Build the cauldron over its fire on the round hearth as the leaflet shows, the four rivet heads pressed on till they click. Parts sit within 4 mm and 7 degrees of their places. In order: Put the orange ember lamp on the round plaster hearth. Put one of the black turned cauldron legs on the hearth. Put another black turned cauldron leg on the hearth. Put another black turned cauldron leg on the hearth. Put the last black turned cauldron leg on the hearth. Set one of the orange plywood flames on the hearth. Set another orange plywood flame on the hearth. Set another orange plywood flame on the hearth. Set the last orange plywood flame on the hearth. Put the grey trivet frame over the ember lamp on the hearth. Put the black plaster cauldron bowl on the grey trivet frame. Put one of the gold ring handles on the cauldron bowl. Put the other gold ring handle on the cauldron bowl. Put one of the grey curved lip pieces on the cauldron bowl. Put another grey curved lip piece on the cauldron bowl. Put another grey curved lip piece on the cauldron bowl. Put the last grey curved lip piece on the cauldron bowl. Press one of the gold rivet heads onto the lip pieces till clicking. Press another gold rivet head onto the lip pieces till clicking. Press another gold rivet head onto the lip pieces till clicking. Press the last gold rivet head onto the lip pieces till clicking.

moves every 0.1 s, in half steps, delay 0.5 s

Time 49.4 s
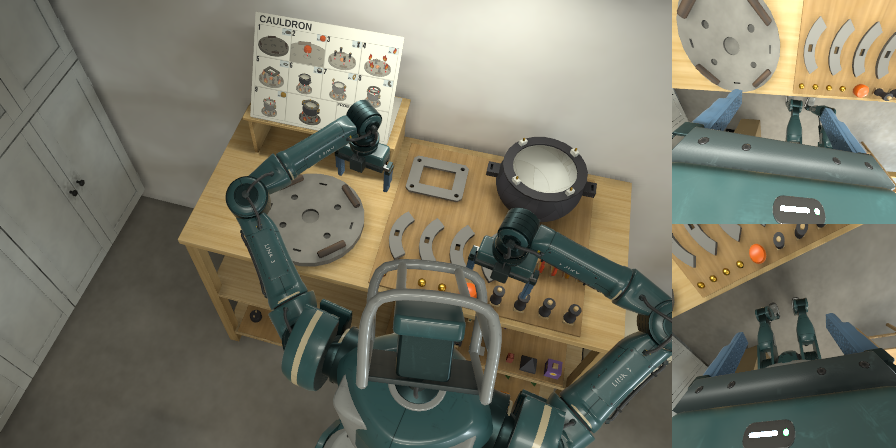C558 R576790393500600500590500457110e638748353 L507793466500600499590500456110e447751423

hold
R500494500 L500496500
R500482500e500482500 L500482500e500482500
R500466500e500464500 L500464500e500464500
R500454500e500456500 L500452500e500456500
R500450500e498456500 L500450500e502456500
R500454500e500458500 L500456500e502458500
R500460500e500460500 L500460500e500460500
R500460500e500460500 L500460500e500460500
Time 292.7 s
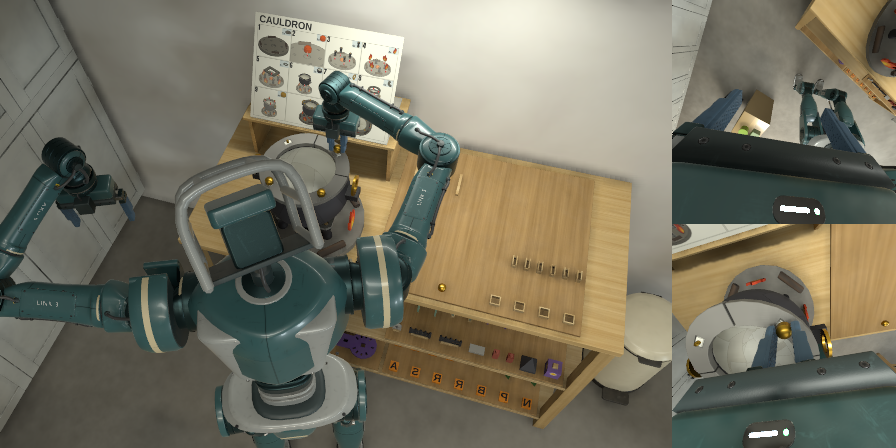C558 R489804501499600500596501473021e547754453 L363773426500600499599500511110e326751369

R500516500
R500520500
R500502502500500500500
hold
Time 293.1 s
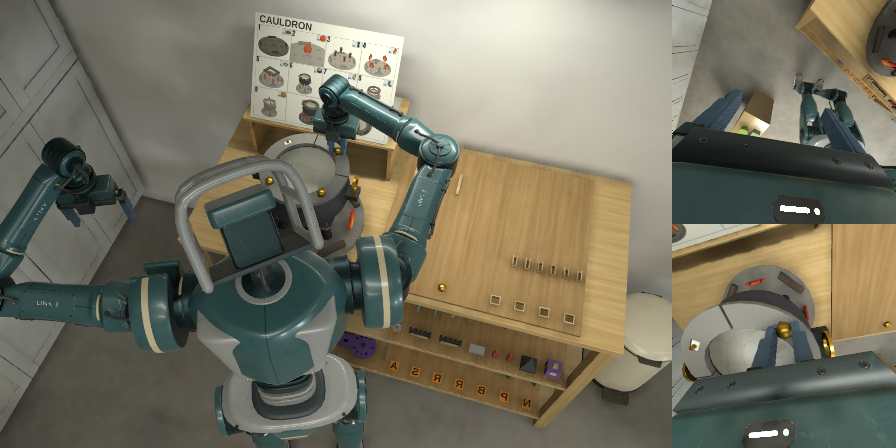C558 R489806501499600500596501473021e547755453 L363773426500600499599500511110e326751369

hold
hold
hold
R500502502500500500514
hold
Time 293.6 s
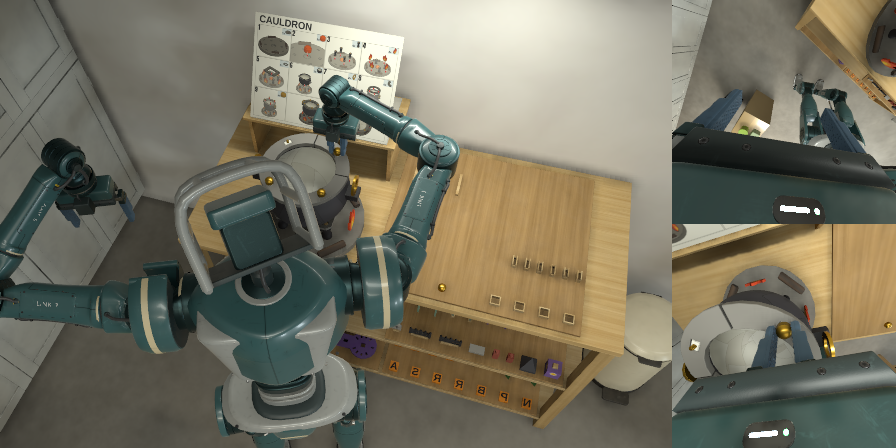C558 R489807501499600500596501473021e547755453 L363773425500600499599500511110e326752369

hold
hold
hold
hold
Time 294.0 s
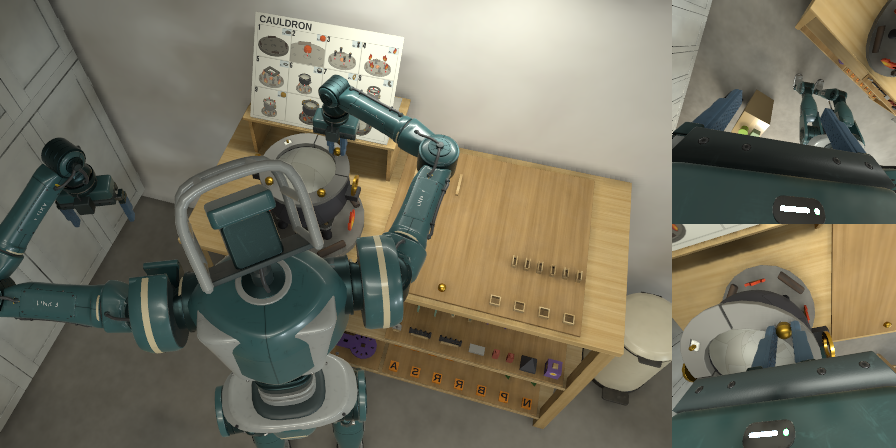C558 R489807501499600500596501473021e547755453 L363773426500600499599500511110e326752369

R500486500
R500472500
R500458500
R505454494
R530464471
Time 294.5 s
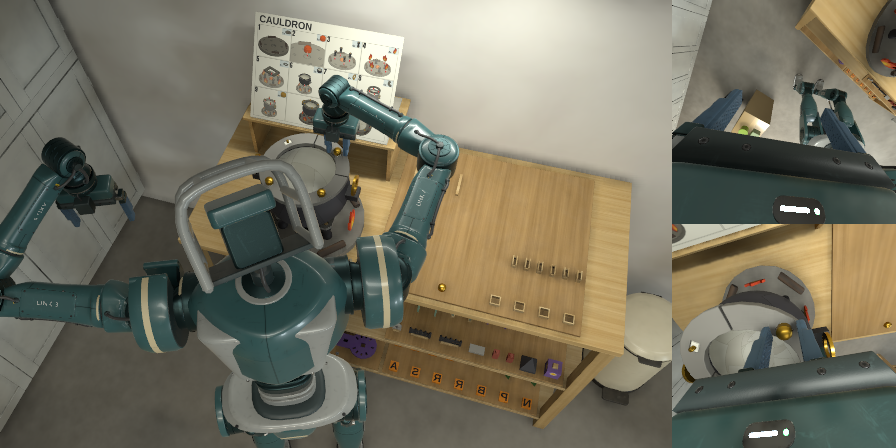C558 R489807502499600500596501473035e547755453 L363773426500600499599500511110e326751369

R556480447
R571496434e584498453
R572508430
R572522428
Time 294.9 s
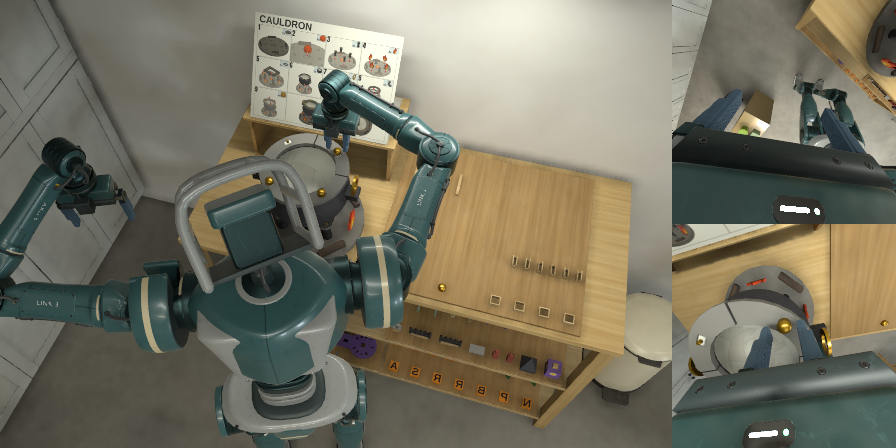C558 R489801502499600500596501473035e546753453 L363773426500600499599500511110e326751369

R572534428498500500500
R570542430
R567550434498502500500
R565556436
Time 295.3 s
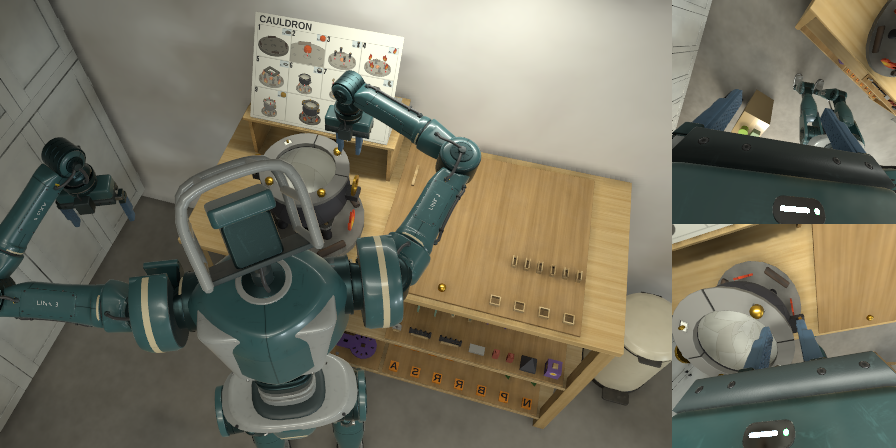C558 R500796492499600501596501473035e559751446 L363773426500600499599500511110e326751369

R563560438
R561562439
R559566441
R557566443
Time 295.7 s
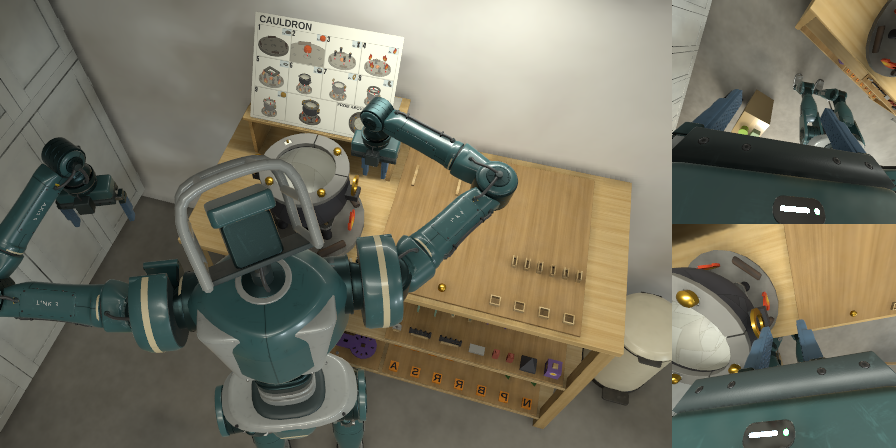C558 R515803476499600501596501473035e576755432 L363773426500600499599500511110e326751369

R555568443
R555568443
R557568443
R557570443
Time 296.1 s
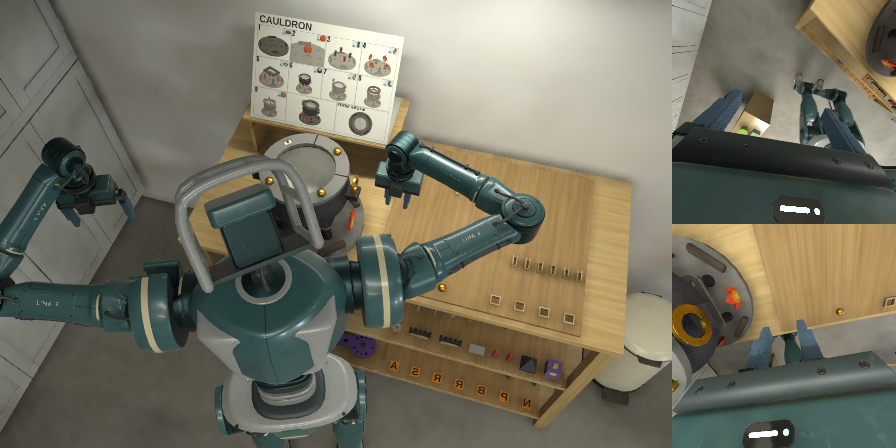C558 R529816462499600500596501472035e588760414 L363773426501600499599500511110e326751369

R555570445e507494439
R552572447e506498451
R546572452
R535566465
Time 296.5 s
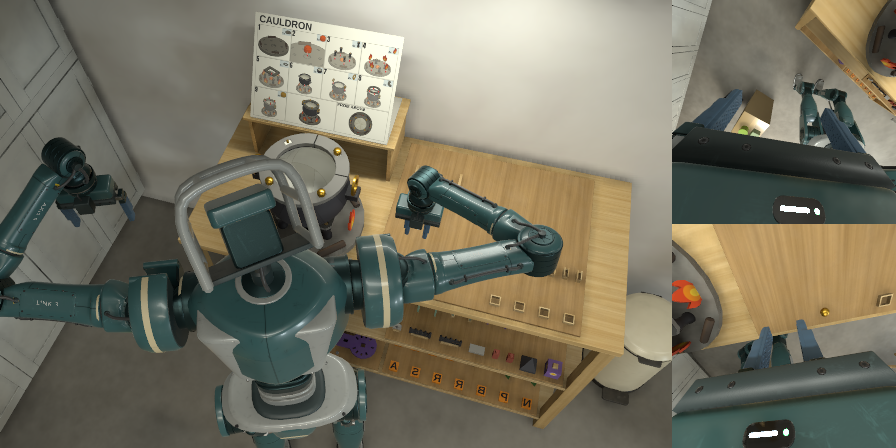C558 R541831449499600500596501472035e593762396 L363773426500600499599500511110e326751369

R522558478
R511542489
R504526496
R500512500
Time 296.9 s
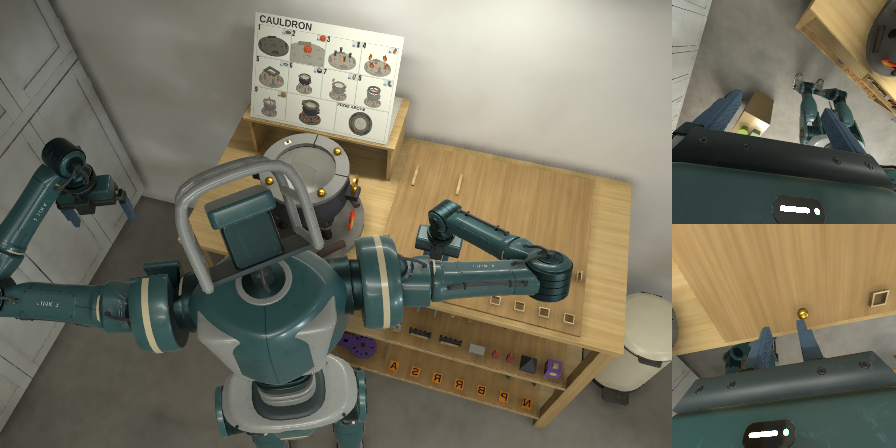C558 R553847437498600500596502472035e595760382 L363773426500600499599500511110e326752370

hold
hold
hold
hold
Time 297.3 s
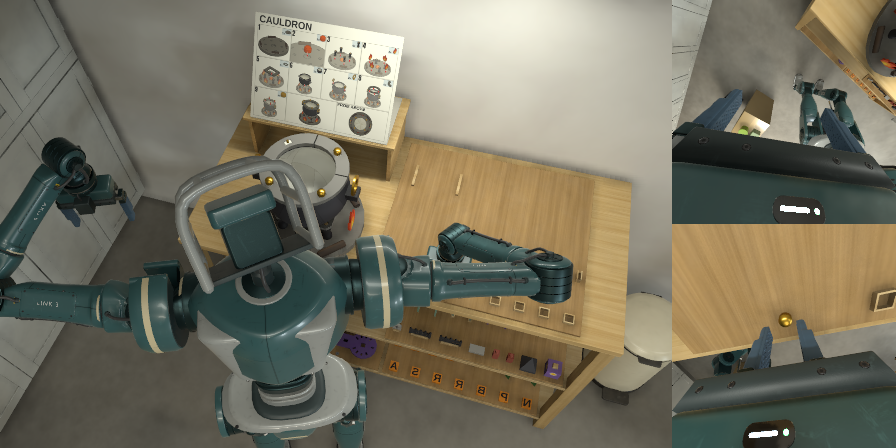C558 R559859431498600500596502472035e595760382 L363773426500600499599500511110e326752370

R500506500498498498500
R502514500
R502520500
R500522500
R498520500
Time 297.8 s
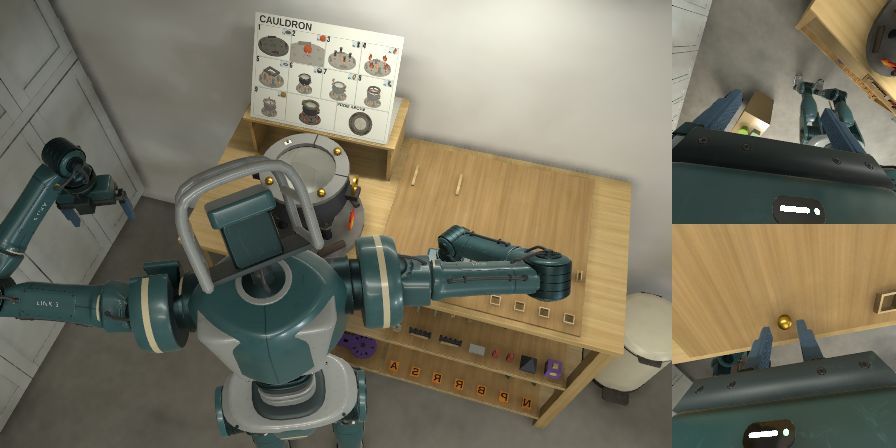C558 R559861431498600500596502472035e595760383 L363773426500600499599500511110e326752370

R500514500
R500508500
hold
hold
